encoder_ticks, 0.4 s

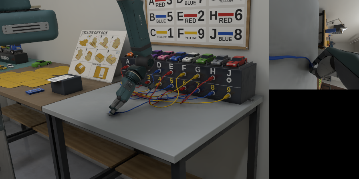R joints -14 82 85 65 126, 336 85 14, -52 37 -77, -59 -81 1, 0, tips 15 42 122, 16 59 126, 7 43 69. Torso joints 809. Base. Camera -28 -909 407, 41 87 -28, 89 -44 -7
1893,2984,3018,2785,3486,0,15,42,122,16,59,126,7,43,69,809,0,0,2048

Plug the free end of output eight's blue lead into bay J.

1910,2922,3060,2798,3486,0,17,53,118,19,39,118,7,44,65,809,0,0,2048
